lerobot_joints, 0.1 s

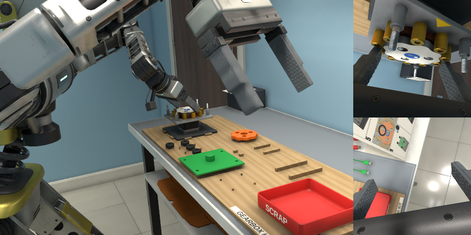R joints 126 70 -96 88 -110 102 -123, 470 -514 289, 37 -41 -83, -74 -67 0, 110. L joints 115 43 -119 133 57 -94 -56, 433 230 95, 58 40 -71, -56 83 0, 86. Torso joints 302. Base. Camera 328 -906 378, 6 96 -27, 99 -9 -8
{"right_j1.pos": 125.8, "right_j2.pos": 70.1, "right_j3.pos": -96.2, "right_j4.pos": 87.7, "right_j5.pos": -109.9, "right_j6.pos": 101.7, "right_j7.pos": -123.3, "right_grip.pos": 100, "left_j1.pos": 114.6, "left_j2.pos": 43.3, "left_j3.pos": -119.5, "left_j4.pos": 132.5, "left_j5.pos": 56.7, "left_j6.pos": -93.5, "left_j7.pos": -56.0, "left_grip.pos": 78, "t1.pos": 302.4, "forward.pos": 0.0, "left.pos": 0.0, "turn_left.pos": 0.0}

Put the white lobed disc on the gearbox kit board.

{"right_j1.pos": 125.8, "right_j2.pos": 70.1, "right_j3.pos": -96.2, "right_j4.pos": 87.7, "right_j5.pos": -109.8, "right_j6.pos": 101.7, "right_j7.pos": -123.3, "right_grip.pos": 100, "left_j1.pos": 114.7, "left_j2.pos": 43.4, "left_j3.pos": -119.4, "left_j4.pos": 132.5, "left_j5.pos": 56.8, "left_j6.pos": -93.6, "left_j7.pos": -56.1, "left_grip.pos": 60, "t1.pos": 302.4, "forward.pos": 0.0, "left.pos": 0.0, "turn_left.pos": 0.0}
